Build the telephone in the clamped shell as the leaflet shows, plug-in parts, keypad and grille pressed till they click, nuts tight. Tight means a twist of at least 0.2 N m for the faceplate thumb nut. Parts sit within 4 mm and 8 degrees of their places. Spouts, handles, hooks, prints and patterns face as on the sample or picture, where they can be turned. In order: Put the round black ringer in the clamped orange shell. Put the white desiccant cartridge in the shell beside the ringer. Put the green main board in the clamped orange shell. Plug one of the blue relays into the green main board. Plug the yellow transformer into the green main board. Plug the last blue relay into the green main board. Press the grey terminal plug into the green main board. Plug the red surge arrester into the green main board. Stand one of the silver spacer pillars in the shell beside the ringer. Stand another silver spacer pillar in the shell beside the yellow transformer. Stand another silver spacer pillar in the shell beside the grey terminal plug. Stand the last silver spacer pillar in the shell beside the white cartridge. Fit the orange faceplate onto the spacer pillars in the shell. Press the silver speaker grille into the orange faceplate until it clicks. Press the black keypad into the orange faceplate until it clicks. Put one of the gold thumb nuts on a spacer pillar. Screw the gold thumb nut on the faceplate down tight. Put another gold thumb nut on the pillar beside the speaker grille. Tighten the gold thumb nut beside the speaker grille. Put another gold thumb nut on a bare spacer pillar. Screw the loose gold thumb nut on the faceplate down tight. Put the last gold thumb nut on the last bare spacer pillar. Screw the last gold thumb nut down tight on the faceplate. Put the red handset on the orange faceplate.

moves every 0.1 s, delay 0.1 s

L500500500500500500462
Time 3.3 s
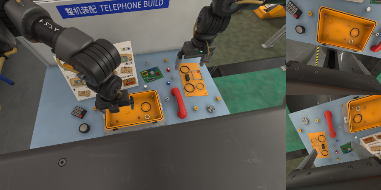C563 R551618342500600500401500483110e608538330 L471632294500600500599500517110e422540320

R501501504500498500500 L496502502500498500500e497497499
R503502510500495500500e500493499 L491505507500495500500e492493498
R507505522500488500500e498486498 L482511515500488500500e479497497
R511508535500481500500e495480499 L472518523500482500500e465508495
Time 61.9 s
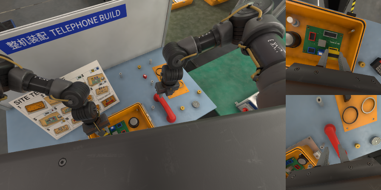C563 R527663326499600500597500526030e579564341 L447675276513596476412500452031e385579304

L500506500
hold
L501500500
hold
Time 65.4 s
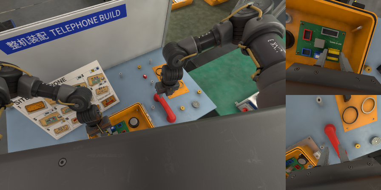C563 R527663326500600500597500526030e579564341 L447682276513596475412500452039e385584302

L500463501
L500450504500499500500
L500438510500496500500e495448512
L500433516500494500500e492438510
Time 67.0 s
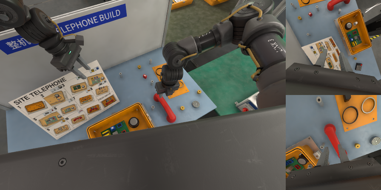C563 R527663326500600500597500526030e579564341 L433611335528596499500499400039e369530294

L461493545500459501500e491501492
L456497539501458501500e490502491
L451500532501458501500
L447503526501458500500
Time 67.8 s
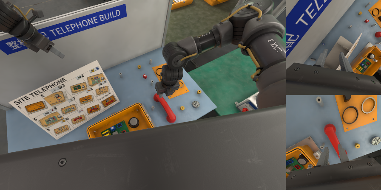C563 R527663326500600500597500526030e579564341 L394613356513596525590499455039e359535285

L432524491500461501500
L433530486500464500500
L435536483500467500500
L440540481500470501500
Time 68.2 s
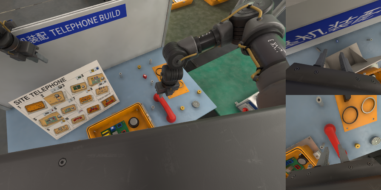C563 R527663326499600500597500526030e579564341 L371622353501596528600499499039e353539278

L446546480500474501500
L452551480500477501500e491524487
L459557481500481500500e495528492
L467562484500485500500e499531496
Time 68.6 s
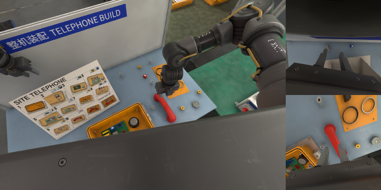C563 R527663326500600500597500526030e579564341 L350640345492596526595500533039e349549272

L475567488500489500500e504535503
L484567492500492501500e509536509
L496559498e512535511
L508547503e514529515
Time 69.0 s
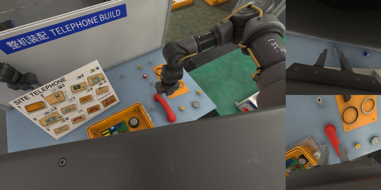C563 R527663326500600500597500526030e579564341 L341666341488596524589500546039e350562273

L519529510501500500500
L526514514
L529506515
L530504515
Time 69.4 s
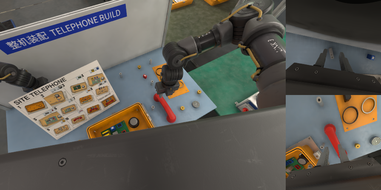C563 R527663326500600500597500526030e579564341 L349677345487596524588500547039e356571279

L528504515
L527504514
L527504514
L528504514
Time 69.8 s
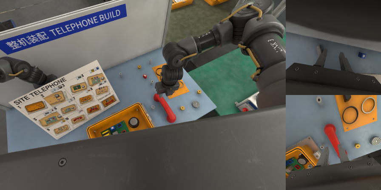C563 R527663326500600500597500526030e579564341 L360678351487596525588500547039e361574285

L527504514e516503517
L527504514
L527503515
L527504514
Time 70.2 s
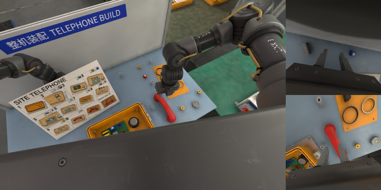C563 R527663326500600500597500526030e579564341 L369680356487596524588500547039e366575290

L527504514
L526505513
L525504513
L522503512
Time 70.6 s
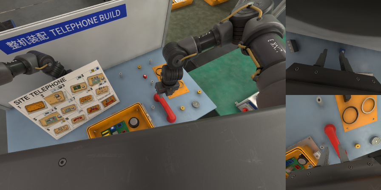C563 R527663326500600500597500526030e579564341 L379681361487596524588500547039e373577296

L517502510
L512502506
L506501503
hold
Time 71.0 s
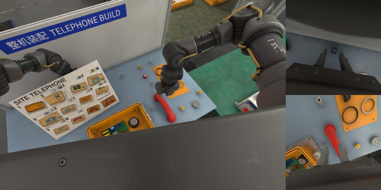C563 R527663326500600500597500526030e579564341 L385682364487596524589500547039e378579299

hold
hold
L500500500500500500491
hold
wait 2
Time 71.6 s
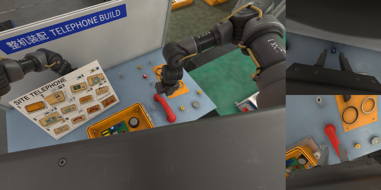C563 R527663326500600500597500526030e579564341 L386682365487596524588500547031e379580300

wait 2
L500502500
L500506502500499500500e506501504
L500511504
L499515507
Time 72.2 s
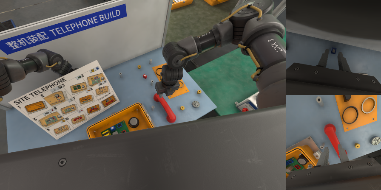C563 R527663326500600500597500526030e579564341 L386684366487596524588500547030e381580301

L498516505500499501500
L498512504
L499507502
hold
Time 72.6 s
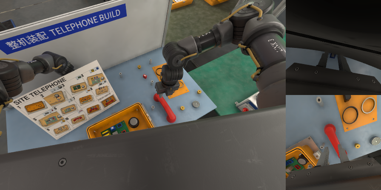C563 R527663326500600500597500526030e579564341 L385689367486596524588500548030e385584302

hold
hold
L500500500500500500477
hold
hold
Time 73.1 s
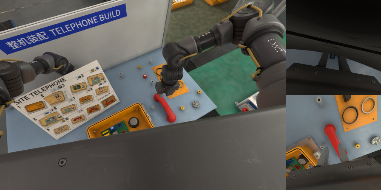C563 R527663326500600500597500526030e579564341 L385689367486596524588500548019e386585302

hold
hold
hold
L501493498
L501486496
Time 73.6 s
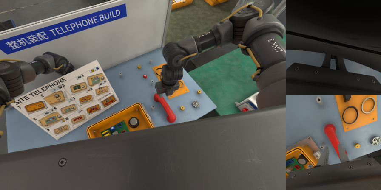C563 R527663326500600500597500526030e579564341 L385689367486596524588500548015e385584302

L498479493
L494479490
L486483488
L480490487
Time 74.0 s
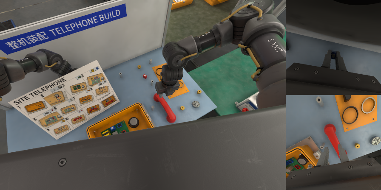C563 R527663326499600500597500526030e579564341 L383681364486596525588500548015e377578299

L475495485
L474496486e481491486
L473495486
L474495486
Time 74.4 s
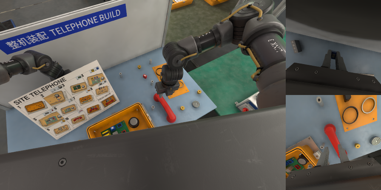C563 R527663326500600500597500526030e579564341 L373680358486596524588500548015e370576294

L474496485
L474496486
L474496486
L474495486
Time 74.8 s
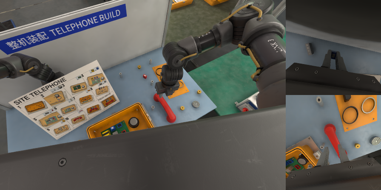C563 R527663326500600500597500526030e579564341 L363678353486596524588500548015e363574287

L474495486
L474495486e487493487
L473496485e487493485
L473496485e488493486
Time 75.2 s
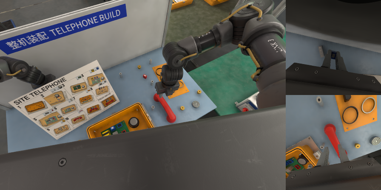C563 R527663326500600500597500526030e579564341 L354677348486596524588500548015e359572283

L471495485
L472491485
L478476488
L486458492
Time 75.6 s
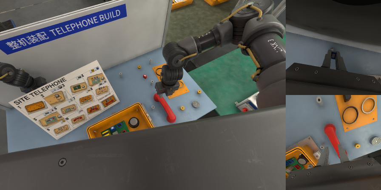C563 R527663326500600500597500526030e579564341 L343672342486596524588500548015e353568275

L493441497
L500433499e488462486
L509430503500502500500e491462489
L518433506500505500500e496465494
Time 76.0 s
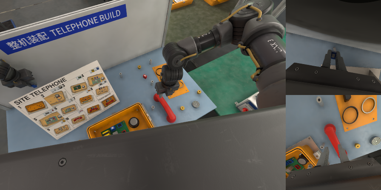C563 R527664326500600500597500526030e579565341 L341652341486596525588500548015e348559270

L532441511499509500500e501471502
L545446515499512500500e506472510
L557458516499515500500e511476518
L564466516500518500500
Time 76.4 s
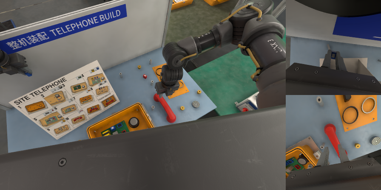C563 R527663326500600500597500526030e579564341 L354629345489596526593500537015e348546270

L569474514500520500500
L571479510500521499500
L572484504499522499500e517489524
L573488499499523499500e518487523
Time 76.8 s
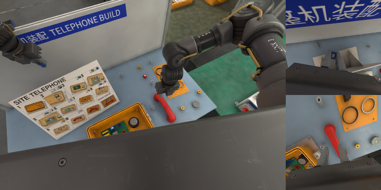C563 R527663326500600500597500526030e579564341 L383619350498596528600500507015e355539280

L574491493500524500500
L572495486500524500500
L571497479500525500500
L569500472499525499500
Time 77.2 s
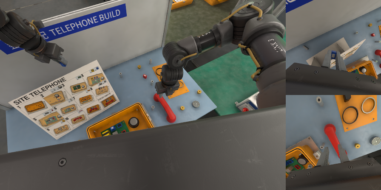C563 R527663326500600500597500526030e579564341 L411616345506596527597501475015e362536288

L565502465499525499500e518497519
L562505459500525499500e520497519
L556508454500524500500
L553512450499523500500
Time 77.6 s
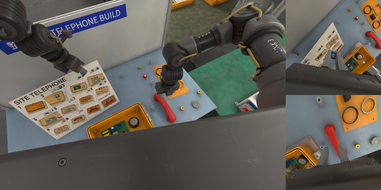C563 R527663326500600500597500526030e579564341 L436618330515596524584501445015e370535296

L547515447499522500500
L542517447499520499500
L530516458500515499500
L519513472500510499500
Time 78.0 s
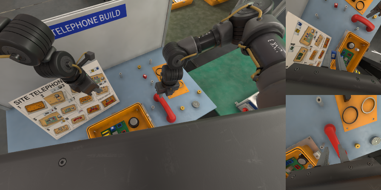C563 R527663326500600500597500526030e579564341 L452624311521596519566500425015e380540305

L511511481500506500500e514506510
L509510483499505500500
L510510483499505500500
L513510482500506500500e527480512
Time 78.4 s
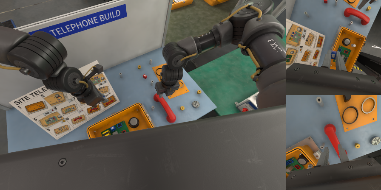C563 R527663326500600500597500526030e579564341 L456628304522596517560500420015e385543309

L513515480500506500500e548448515
L511520479500506500500e567439515
L510525478500506500500e570461515
L510529478500507500500e558496515
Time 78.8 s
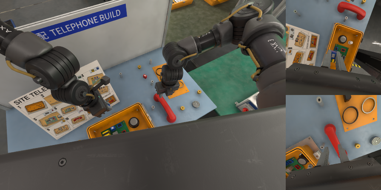C563 R527663326500600500597500526030e579564341 L460634297523596515554500416015e401528313

L508543480500506500500e524545516
L506557484500504500500e488588509
L502565491500502499500e462607497
L500565496e453604483
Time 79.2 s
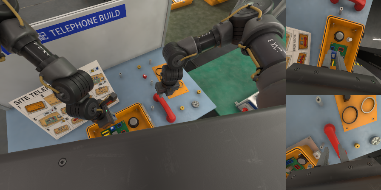C563 R527664326499600500597501526030e578565341 L463653290524596513548500412015e412542319

L499557498e456589474
L500544499e464570470
L500532499e474552472
L500523500e482537477
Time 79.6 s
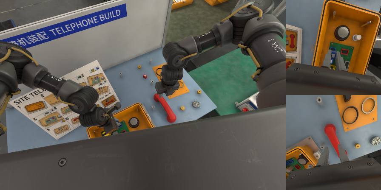C563 R527663326499600500597500526030e579564341 L463674290525596513548500412015e394581308

L500513501500500500500e490521486
L500507500
L500502500
hold
